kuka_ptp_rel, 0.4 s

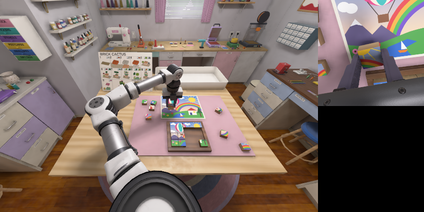R joints -37 90 84 100 89 96 117, 743 -113 87, 0 0 -100, 1 -100 0, 35. Torso joints 643. Base. Camera 251 -5 577, 70 -5 -71, -7 -100 0

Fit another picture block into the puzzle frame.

PTP_REL {A1 5.16, A2 0.14, A3 -0.19, A4 10.86, A5 -1.69, A6 -0.47, A7 -13.89}
GRIP(30.1)
